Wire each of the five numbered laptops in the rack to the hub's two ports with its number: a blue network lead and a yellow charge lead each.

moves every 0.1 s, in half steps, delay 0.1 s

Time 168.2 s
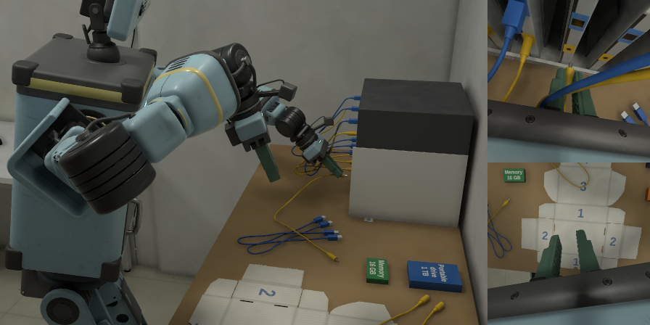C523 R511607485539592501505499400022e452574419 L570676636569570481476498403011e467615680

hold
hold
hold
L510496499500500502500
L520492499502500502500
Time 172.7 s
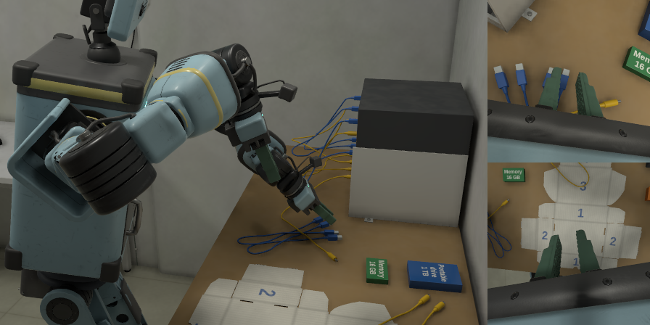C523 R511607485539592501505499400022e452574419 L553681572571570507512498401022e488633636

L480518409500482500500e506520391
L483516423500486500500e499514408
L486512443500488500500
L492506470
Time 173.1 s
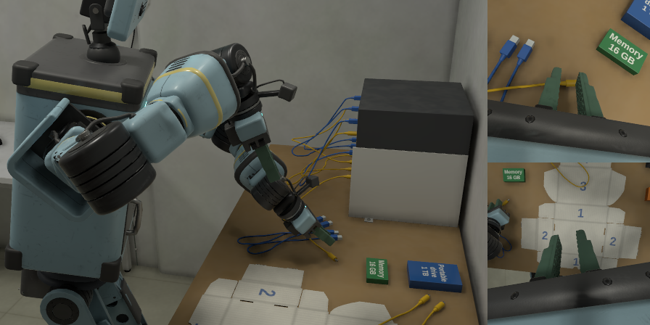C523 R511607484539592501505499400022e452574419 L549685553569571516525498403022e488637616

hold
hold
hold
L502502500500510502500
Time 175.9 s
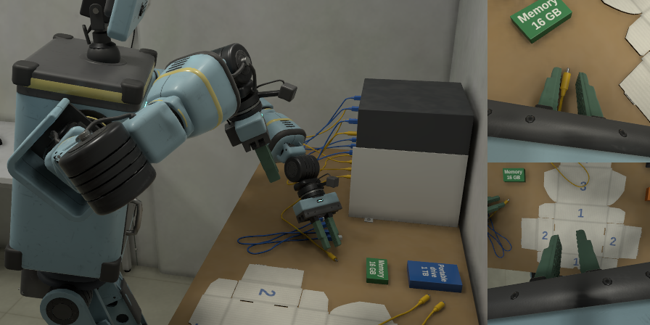C523 R511607485539592501505499400022e452574419 L551689553529570435410497456022e491618643

L498532498
L498528498
L500514500
hold
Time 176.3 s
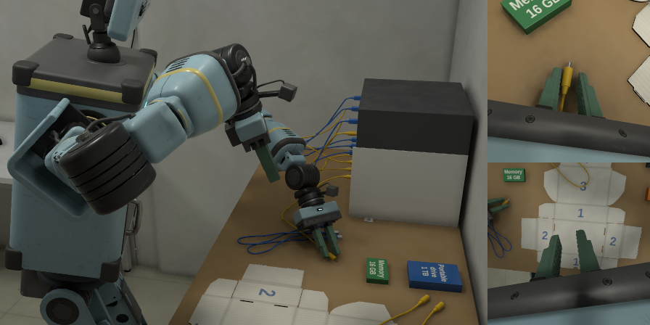C523 R511607485539592501505499400022e452574419 L551694553530570435410498457022e491622642

L500506500500500500500
hold
hold
L500506500500500502479
hold
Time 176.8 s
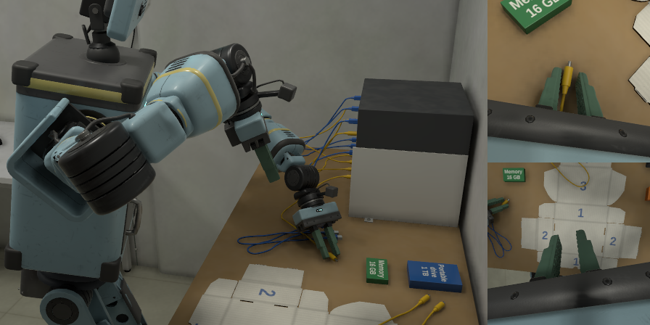C523 R511607485539592501505499400022e452574419 L551694553530570435410498456018e490622642

hold
hold
L492502499502500500500
L486490501502494500500
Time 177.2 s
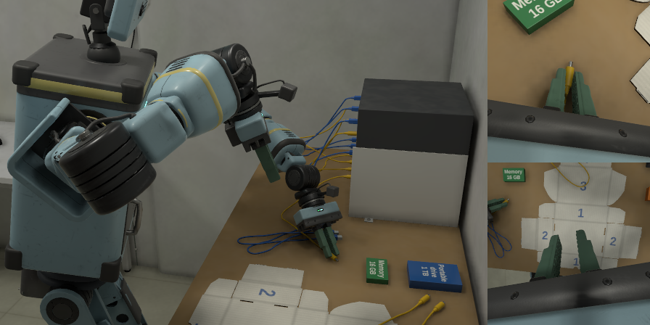C523 R511607485539592501505499400022e452574419 L550694553531570435410498456011e491621642

L482478505500488500500
L480466507500484500500e503454518
L477458514500482500500e487492541
L481450521500478500500e476516556
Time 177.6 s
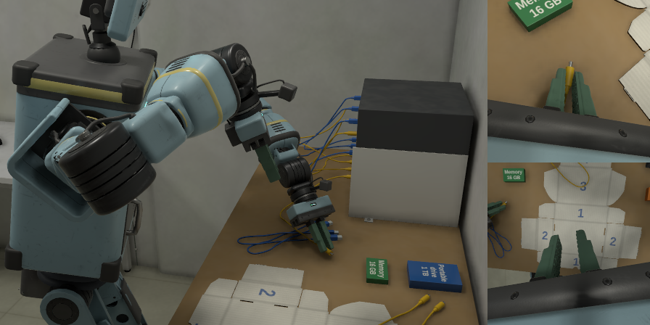C523 R511607484539592501505499400022e452574419 L546686555538570440416498445011e491614647

L488444531500476500500e474514556
L499432544500474498500e476492552
L510420557500472498500e478470554
L517416567500474500500
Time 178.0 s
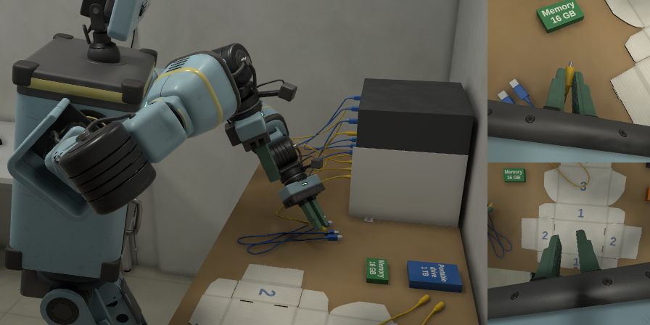C523 R511607485539592501505499400022e452574419 L546673564548570447427499432011e485613658

L517420567500474502500
L517416567498474500500
L515418567500474500500
L515418569500474500500
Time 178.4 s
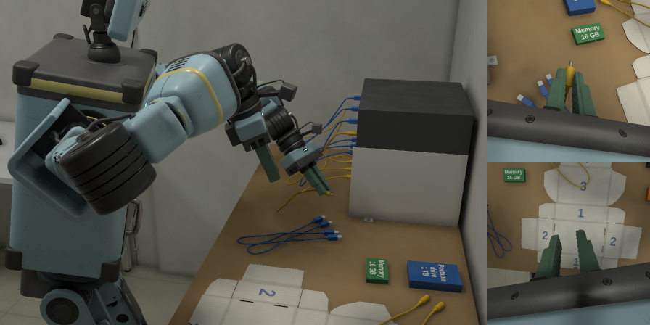C523 R511607485539592501505499400022e452574419 L549653580558570458443499418011e480605668

L517416569500472500500e476454532
L517418569500472500500e476452528
L515418567500474500500
L515420569500476500500
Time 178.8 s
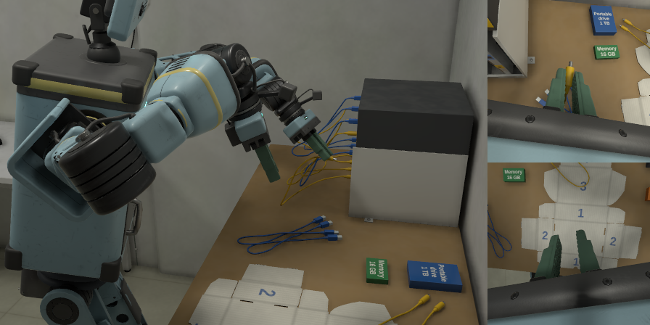C523 R511607485539592501505499400022e452574419 L552635595565569470460498408011e475595675

L517426575500476500500
L522436583502478500500
L524446591502482500500
L527462594500488500500e466484528
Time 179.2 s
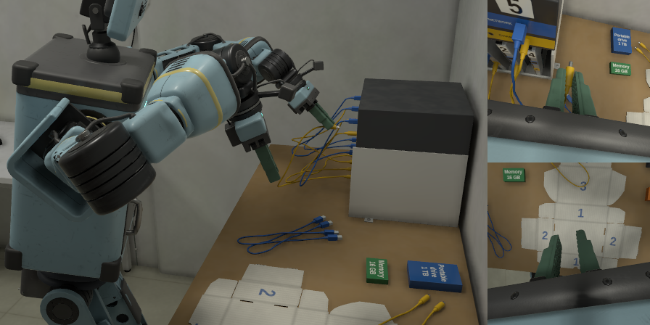C523 R511607485539592501505499400022e452574419 L557622613569570480474499403011e469590680

L529478598
L531490600500496500500
L531496600500498500500
L531502602
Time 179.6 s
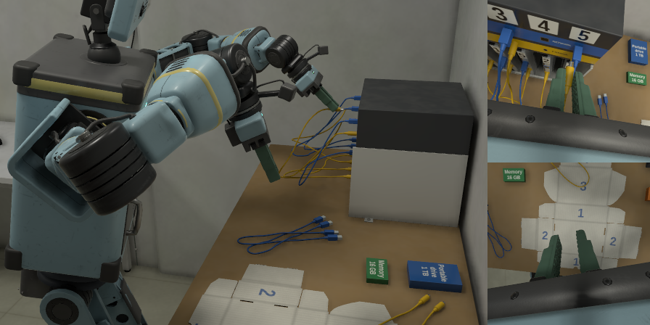C523 R511607485539592501505499400022e452575419 L563620635569570482476499403011e462590685

L531502600e481504513
L531502600
L533500598
L532512590
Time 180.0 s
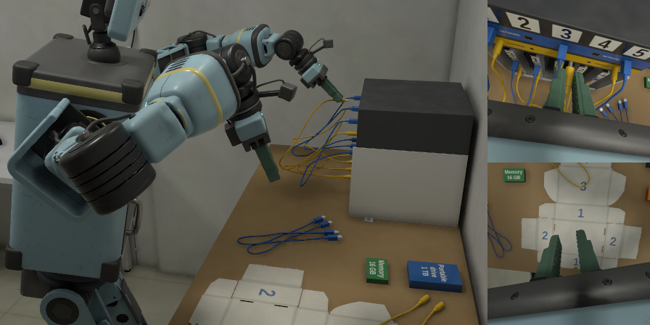C523 R511607485539592501505499400022e452574419 L569620654569570482476499403011e459592687

L533520576500500500500
L531544546
L531564520502500502500
L528568502e525518482
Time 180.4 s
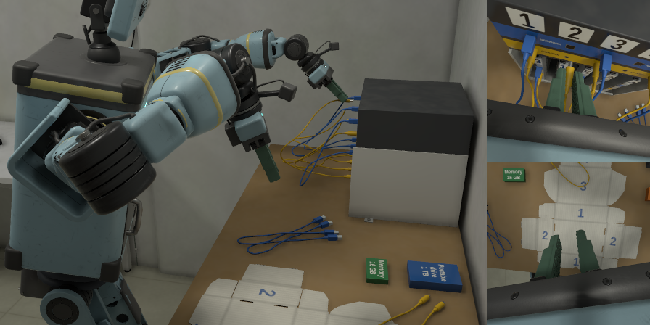C523 R511607485539592501505499400022e452574419 L577631665569570482476499403011e463596685

L522556496
L510530497
L502512500
hold
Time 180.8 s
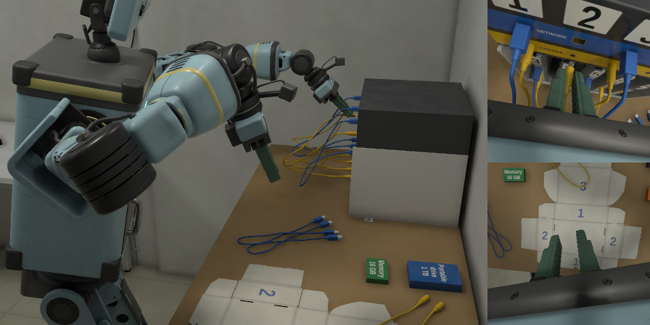C523 R511607485539592501505499400022e452574419 L579637664569570482476499403011e465598683

hold
hold
hold
L502498498
L506496498
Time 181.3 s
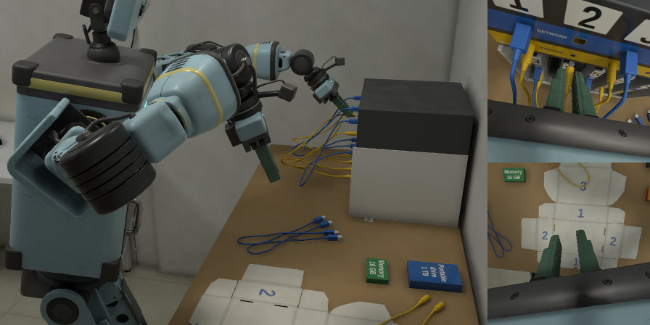C523 R511607485539592501505499400022e452574419 L579637664569570482476499403011e465598683

L510496497
L512498495
L514500497
L516500497
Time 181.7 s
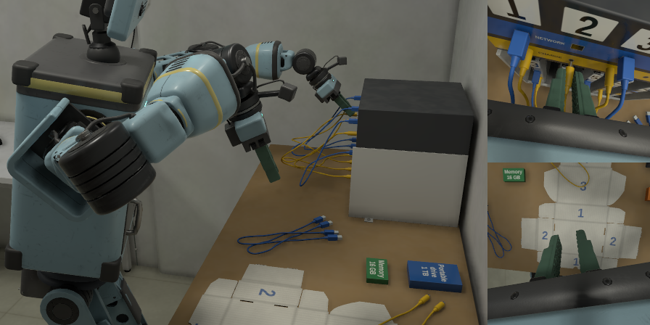C523 R511607485539592501505499400022e452574419 L582636664569570482476499403011e468598681

L520500495
L524502494
L526502494
L526502494
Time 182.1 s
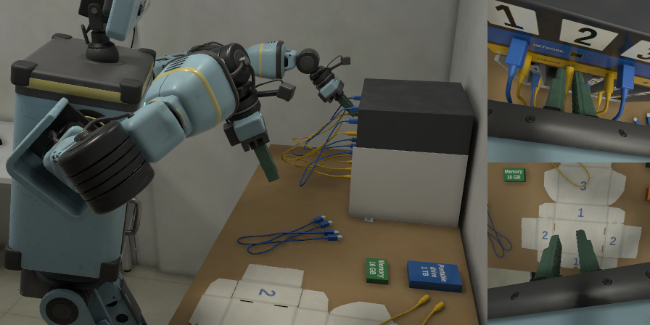C523 R510607485540592501505499400022e452574419 L584636663568571482476499403011e471599679

hold
L520502497
L512500497
L504500500
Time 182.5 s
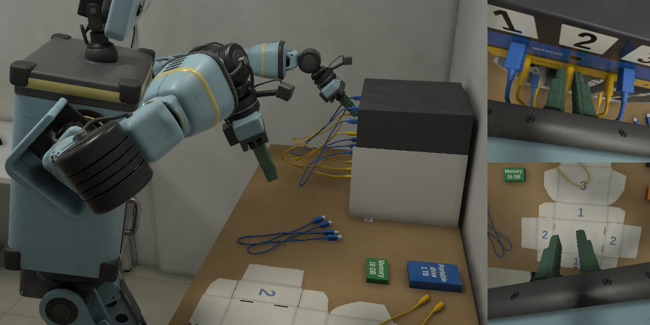C523 R510607485540592501505499400022e452574419 L584636663567572482476499403011e471599678

L502500500
L504500498
hold
hold
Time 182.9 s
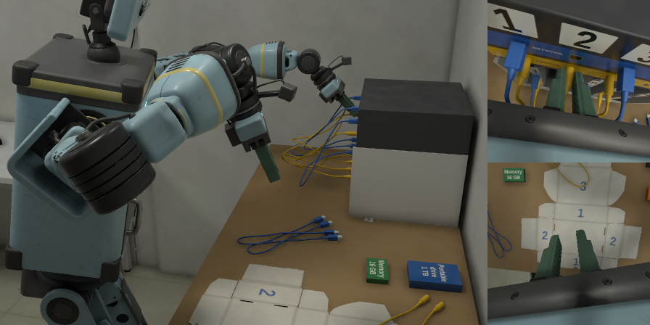C523 R511607485539592501505499400022e452574419 L584636663568571482476499403011e470599679

L504500498500500498511
hold
hold
hold
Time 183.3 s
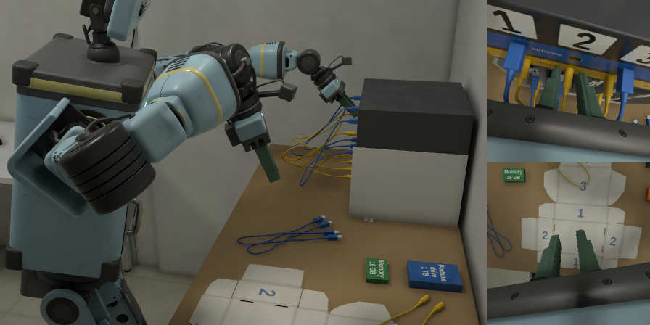C523 R511607484539592501505499400022e452574419 L584636663569570482476499403022e470599679

R498502504500498500500 L496496502
R496512522498490502500 L484476505
R493524543498480506500 L469452508
R490534561497472508500 L453432511498500498500e454470535
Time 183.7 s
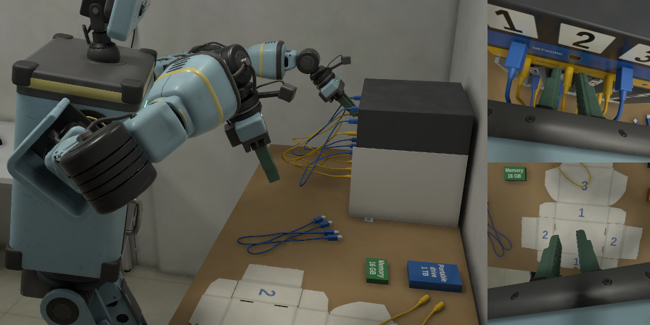C523 R510610489537593503512498401022e455573420 L581631664569570483476499403022e467597682

R489540573497466508500 L442424506498502498500e447468538
R487542577497462508500 L437430482
R485544577497462508500 L436444452500500500500
R487542575497462508500e553488542 L439458430
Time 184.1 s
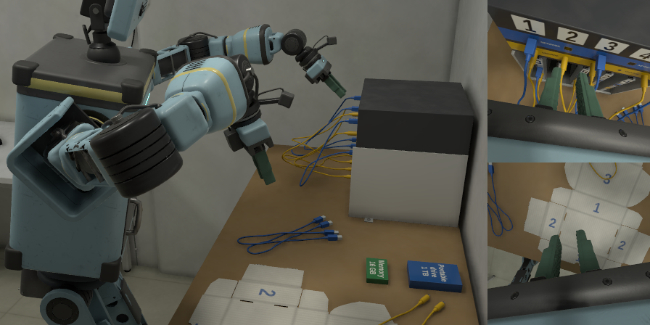C523 R508617503531595508535497406022e465571428 L569618662570569482476499403022e456591689

R487542575497464510500e553486546 L442468420
R485544575497464510500e556490556 L442472416
R485542577497462508500 L444472418
R485542575495462508500 L455478433
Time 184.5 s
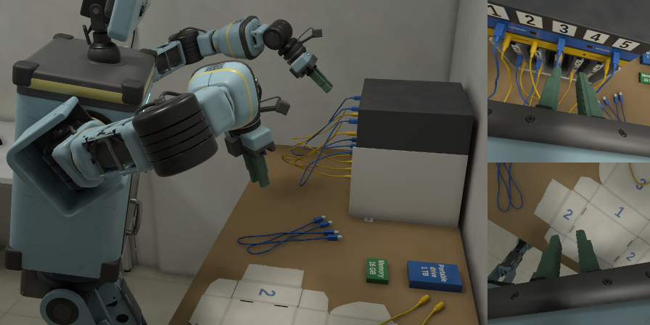C523 R505627519522597512559497419022e477569439 L556611645570569482476499403022e452588691

R483544575495464508500 L466486448
R483544577494464506500 L482492471
R485542577494462504500e550506579
R485542575492462505500e546508583
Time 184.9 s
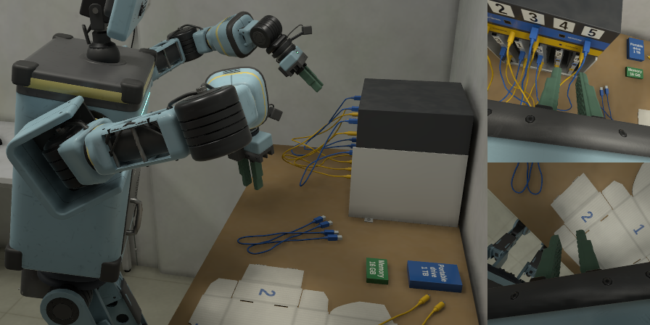C523 R501636536513598512579497438022e490570455 L550608635570569482476499403022e452587691

R483542575492464505500e542512587
R483544575492464505500e540520589
R485542573492464503500e532522590
R483544573492464503500e528526588
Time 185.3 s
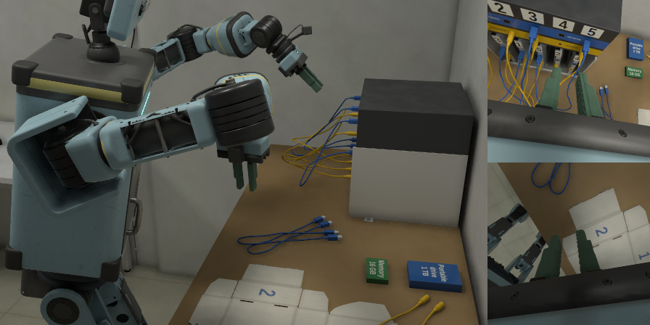C523 R498645552507599509593497462022e498574475 L550608636570569482476499403022e453587691

R483542573492462503500e521524593 L500496500
R483546571490462505500e517530593
R485538569492464505500
R486534559494472502500
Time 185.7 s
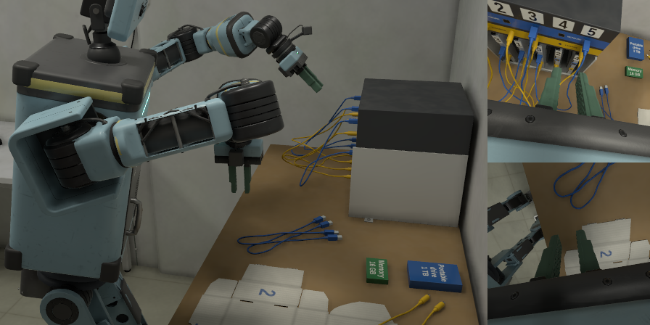C523 R494656570502600502600498493022e501580495 L550608636570569482476499403022e453587691

R489526545496478502500
R494514525498488500500
hold
hold
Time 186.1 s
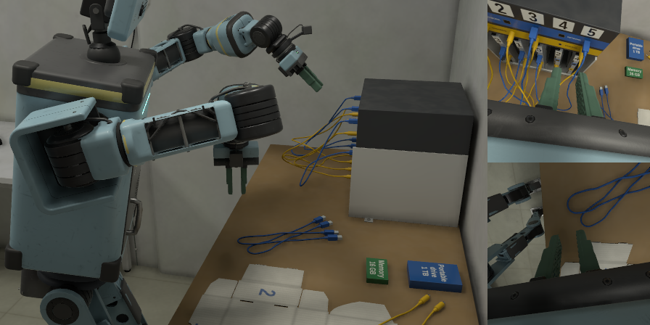C523 R492659576501600500600499503022e501583502 L550608636570569482476499403022e453587691

hold
hold
hold
R500530502500498500500
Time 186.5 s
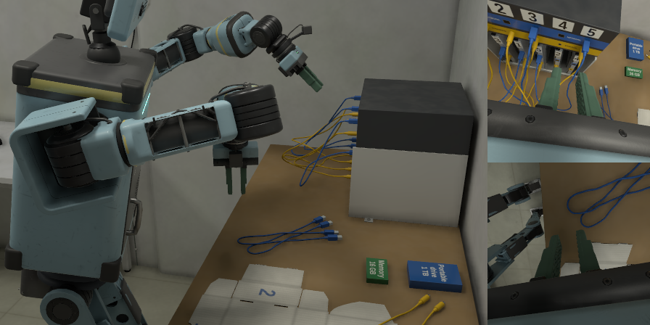C523 R492659576501600500600498503022e501583502 L550608636570569482476499403022e453587691

R500562504500496500500
R500588506500494502500e503548520
R500598506500494500500e502552522
R500594506500494500500e501554520
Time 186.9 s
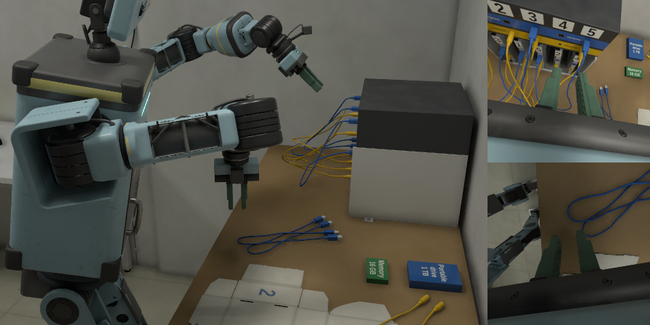C523 R493676577501600500600499507022e502593506 L550608636570569482476499403022e453587691

R498578504502494500500e499548516
R500542502e499526508
hold
R500502500500500500500
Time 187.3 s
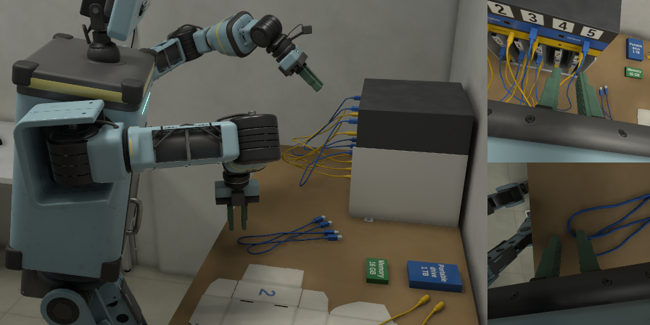C523 R492687577501600501600499509022e502599508 L550608636570569482476499403022e453587691

hold
R500504500
R500524502
R502544502
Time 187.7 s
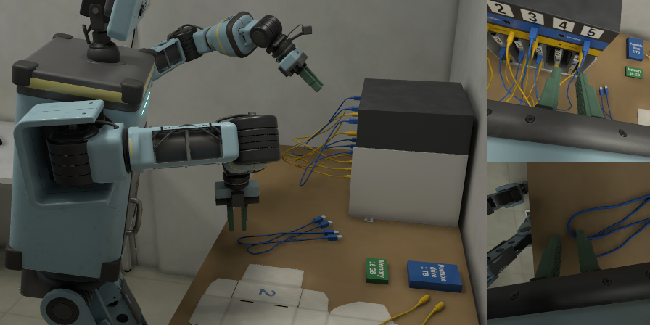C523 R492689577501600501600499509022e502601508 L550608636570569482476499403022e453587691

R502550500
R502540500
R500524500
hold
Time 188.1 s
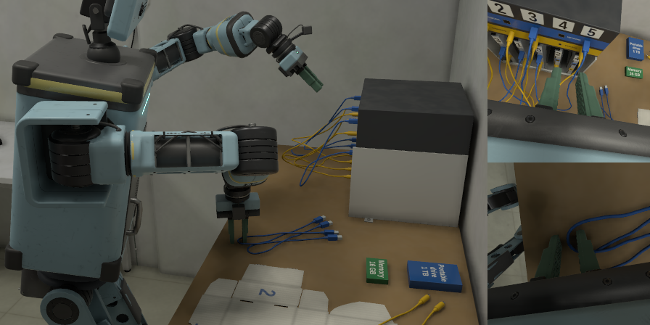C523 R493696577501600500600499509022e501606510 L550608635570569482476499403022e453587691

hold
hold
R500506500500500500478
hold
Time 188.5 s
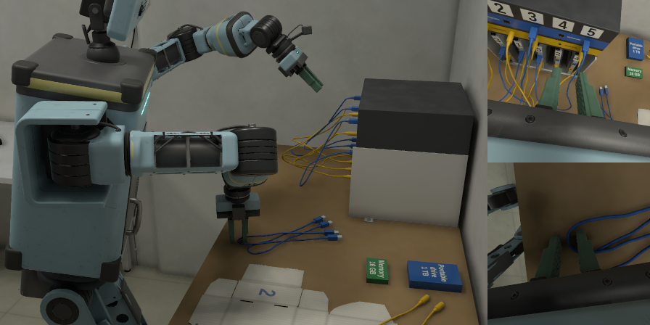C523 R493696577501600501600499509015e501606509 L550608635570569482476499403022e453587691

hold
hold
R500504500
R498494500500500498500
R498476500
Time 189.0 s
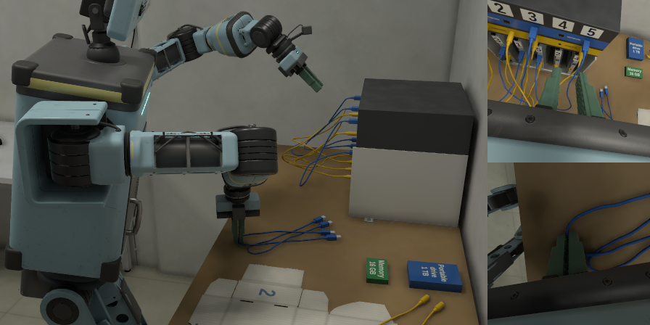C523 R493696578501600501600499509003e501606509 L550608635570569482476499403022e453587691

R500444500e503458492
R500418498502500498500e505442486
R500404500e503436480
R498400500502500498500e501438480
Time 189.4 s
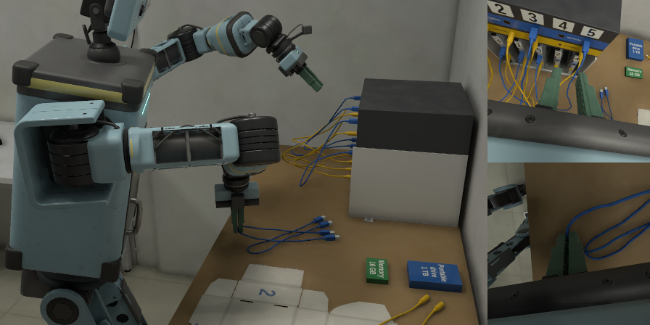C523 R492683577503600502600497509003e502595507 L550608636570569482476499403022e453587691

R500398500504500498500e496438478
R500400500504500498500e494442478
R500398500502500496500e493440482
R500400500502502496500e491442485
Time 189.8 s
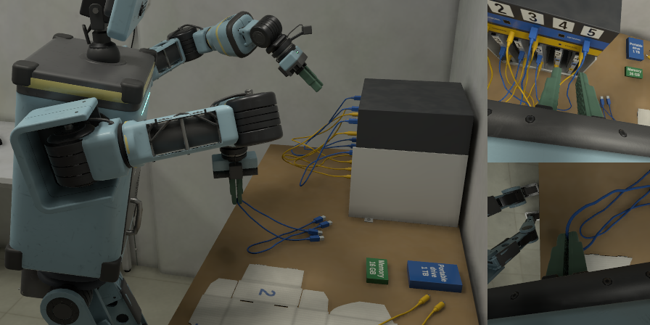C523 R492661577505600504599495509003e501582502 L550608636570569482476499403022e453587691

R504402500504504494500e487442483
R510398499503504490500
R518398497503504488500
R528402496503504490500
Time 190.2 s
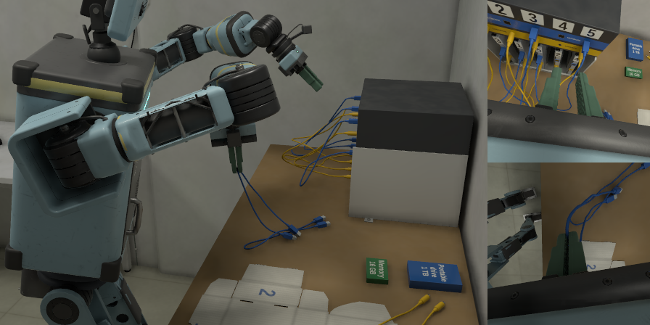C523 R493639577511599506599488507003e498570498 L550608636570569482476499403022e453587691

R540406495501504490500
R550416494501504490500e483460485
R560438492499504492500e487472489
R567464489497504492500e493486492
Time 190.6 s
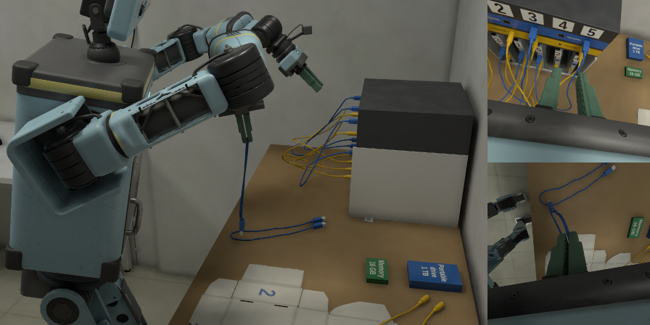C523 R502620576519598508598481504003e495562495 L550608636570569482476499403022e453587691

R577486487497506492500
R587496486497506492500
R591498486498504494500
R589500486495504492500
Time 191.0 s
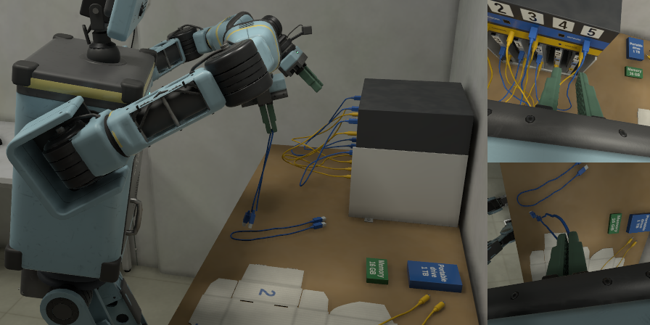C523 R519617573524597505597476500003e496564494 L550608636570569482476499403022e453587691

R579500486495504492500e503506512
R571500489497504492500e501504512
R562498492497504492500
R554498492497504490500
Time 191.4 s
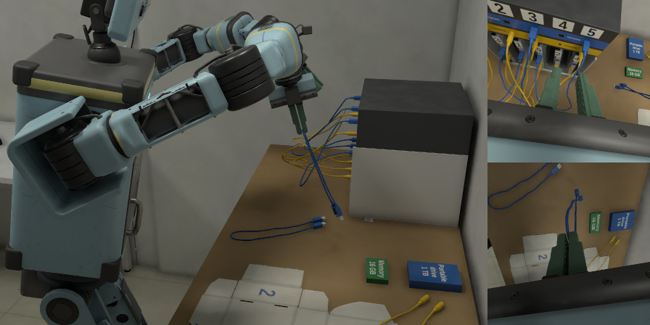C523 R538616570529596501596471498003e496565497 L550607636570569482476499403022e452587691

R544504493497504492500
R536500495497504492500
R524498496500504494500
R514498497500502494500
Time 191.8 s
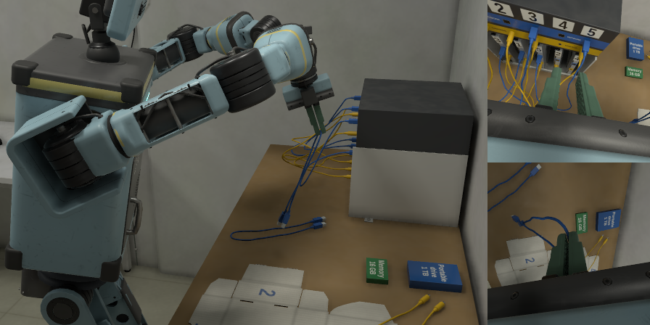C523 R545617569534594499594466496003e497567499 L551608636570569482476499403022e453587690

R508500497
hold
hold
hold
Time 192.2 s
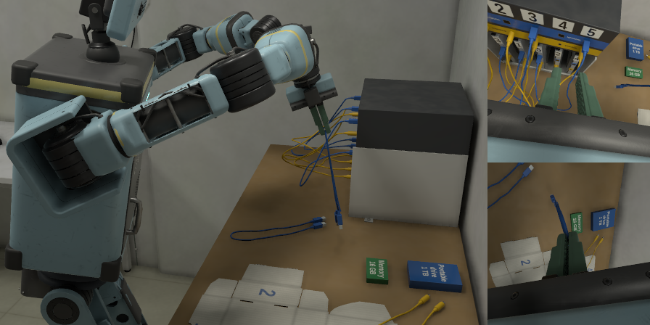C523 R546617569536593498593464496003e497567499 L550608635570569482476499403022e453587690

hold
hold
hold
hold
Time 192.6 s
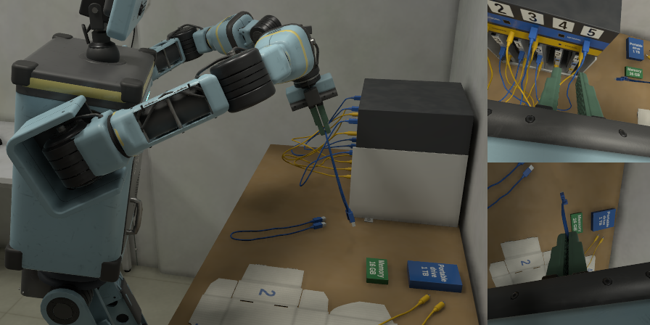C523 R546617569536593499593464496003e497567499 L550608636570569482476499403022e453587690

hold
hold
hold
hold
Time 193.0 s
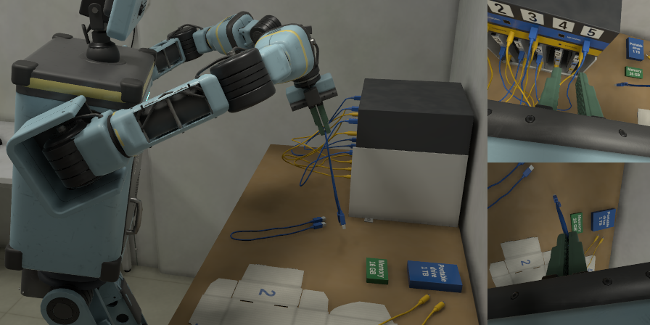C523 R546617569536593499593464496003e497567499 L550608636570569482476499403022e453587690

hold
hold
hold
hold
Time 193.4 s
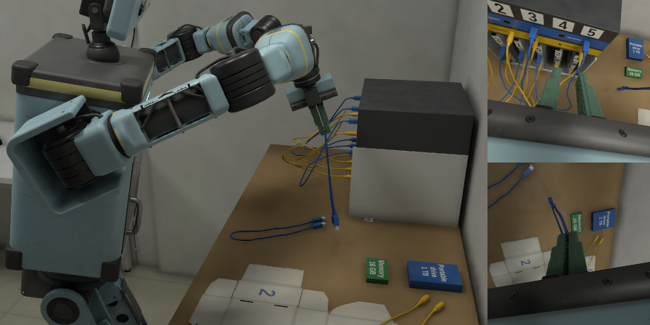C523 R546617569536593499593464496003e497567499 L550608636570569482476499403022e453587690

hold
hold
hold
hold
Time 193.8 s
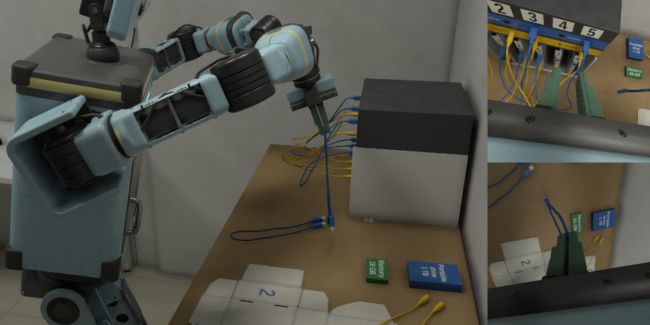C523 R546617569536593499593464496003e497567499 L550608636570569482476499403022e453587690

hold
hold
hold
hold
